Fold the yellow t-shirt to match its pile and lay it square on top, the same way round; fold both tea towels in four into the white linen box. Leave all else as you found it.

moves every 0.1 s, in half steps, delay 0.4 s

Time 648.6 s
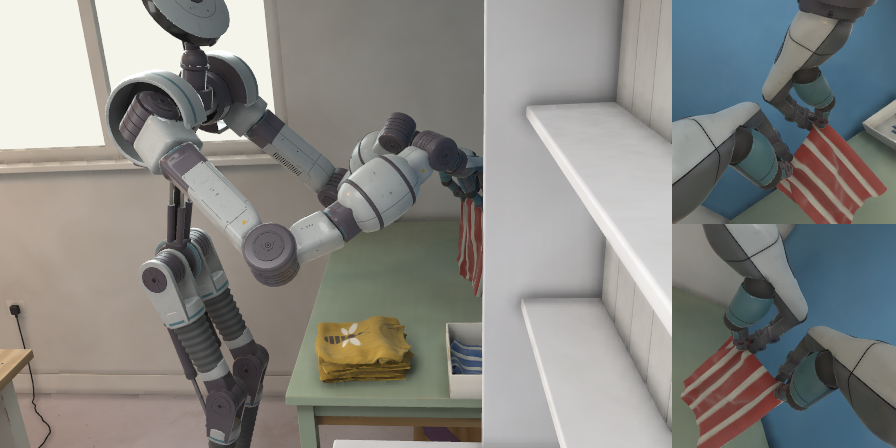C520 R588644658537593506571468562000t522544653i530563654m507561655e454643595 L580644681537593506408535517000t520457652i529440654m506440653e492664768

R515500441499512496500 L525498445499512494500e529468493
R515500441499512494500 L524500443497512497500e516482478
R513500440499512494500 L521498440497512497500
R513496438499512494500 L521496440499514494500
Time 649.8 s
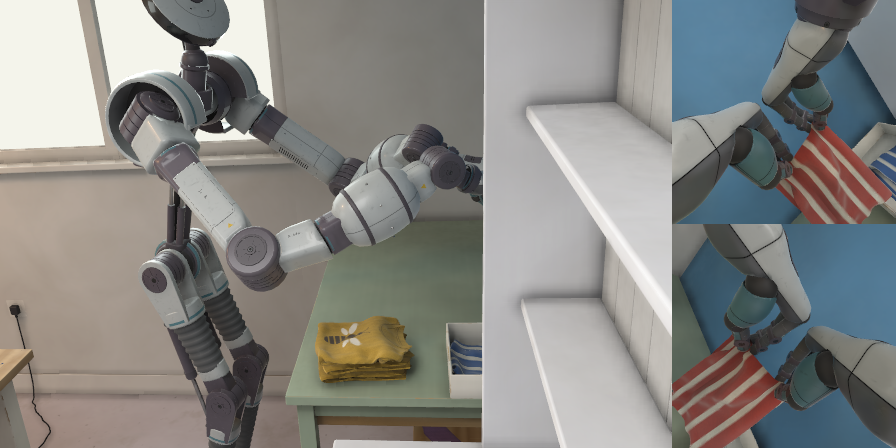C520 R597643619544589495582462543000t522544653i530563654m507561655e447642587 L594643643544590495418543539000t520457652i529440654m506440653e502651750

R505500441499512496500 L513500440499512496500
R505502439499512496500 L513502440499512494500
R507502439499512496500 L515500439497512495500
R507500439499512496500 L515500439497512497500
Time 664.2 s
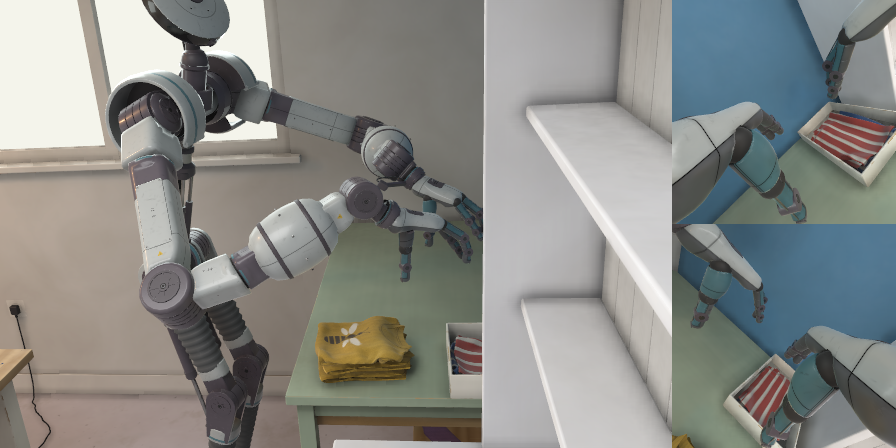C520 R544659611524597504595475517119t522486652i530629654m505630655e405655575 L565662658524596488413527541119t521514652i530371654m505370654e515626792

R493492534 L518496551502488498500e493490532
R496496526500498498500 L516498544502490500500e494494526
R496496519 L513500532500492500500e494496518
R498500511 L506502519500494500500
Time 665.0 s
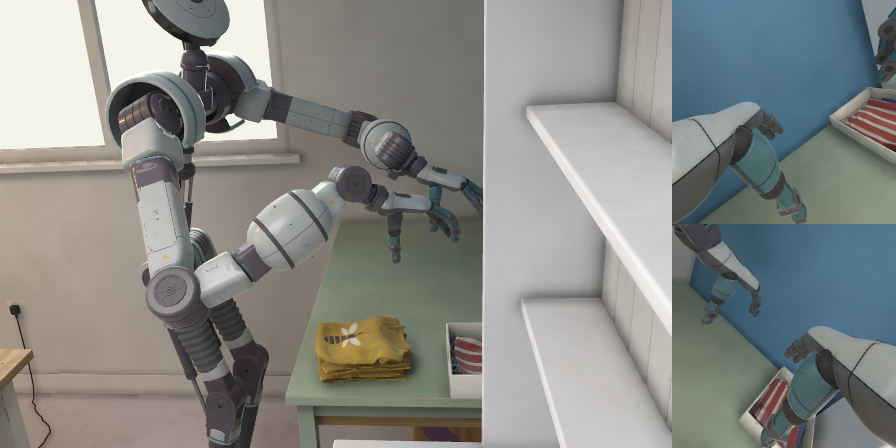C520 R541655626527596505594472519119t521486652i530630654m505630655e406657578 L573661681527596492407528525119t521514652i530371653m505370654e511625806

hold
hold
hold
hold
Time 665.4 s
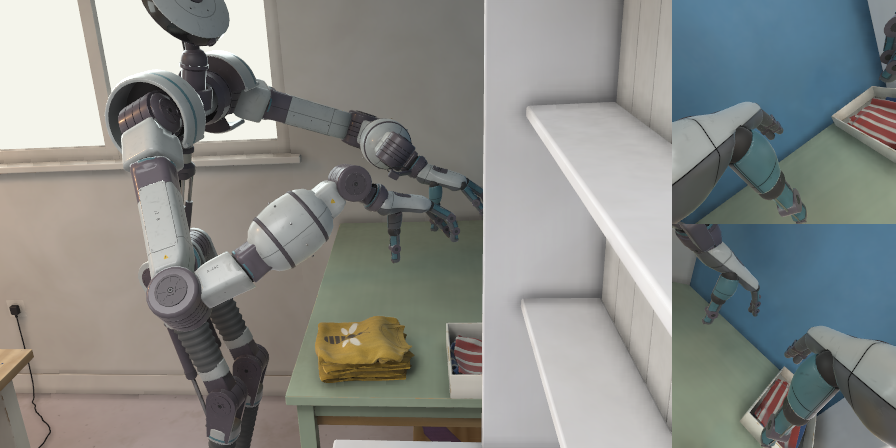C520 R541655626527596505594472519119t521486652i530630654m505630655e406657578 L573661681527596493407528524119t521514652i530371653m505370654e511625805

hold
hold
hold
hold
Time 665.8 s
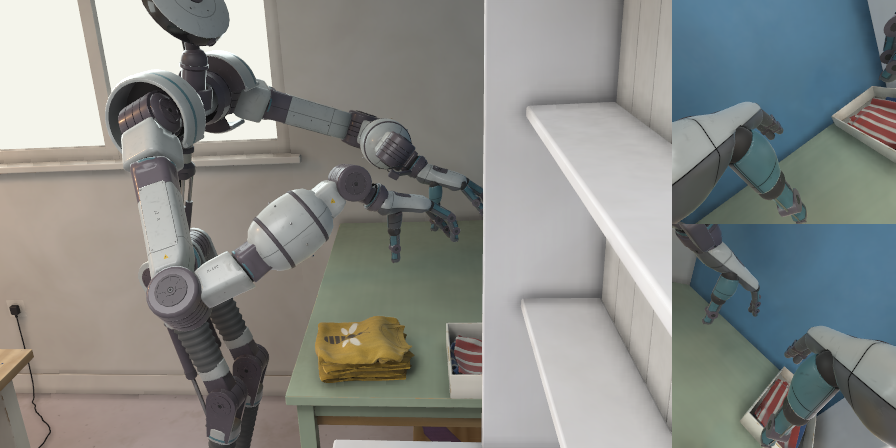C520 R541655626527596505594472519119t521486652i530630654m505630655e406657578 L573661681527596493407528524119t521514652i530371653m505370654e511625805

hold
hold
hold
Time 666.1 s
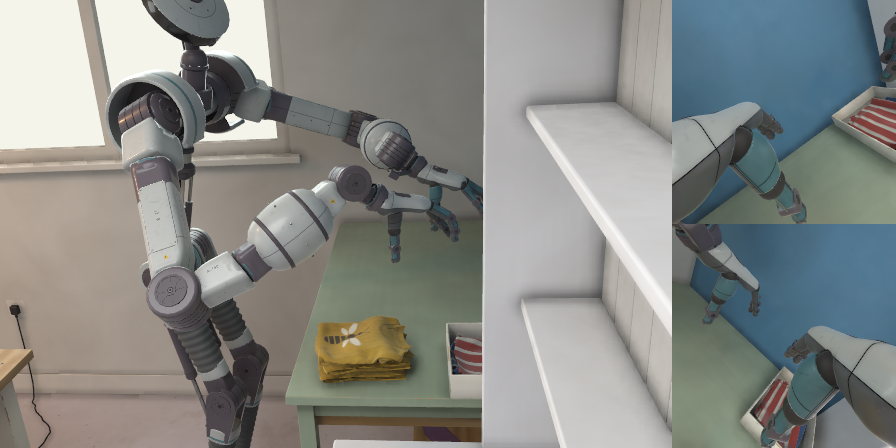C520 R541655626527596505594472519119t521486652i530630654m505630655e406657578 L573661681527596493407528524119t521514652i530371653m505370654e511625805

hold
hold
hold
hold
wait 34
done
